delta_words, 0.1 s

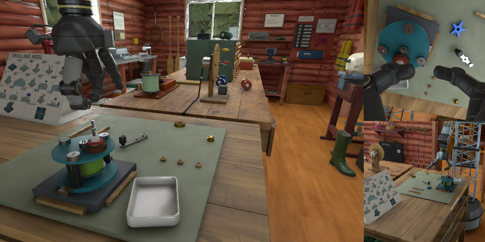R -201 137 466, 0 100 3, 2 -3 100, 29, tips 0 -27 158, 30 125 157, 0 25 160, -30 124 157. Camera 1223, 0 35 93, 100 -1 0

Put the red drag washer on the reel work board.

R right 7 up 2 near 15 cw 16 open 1t500500500i500501500m500500500r500500500
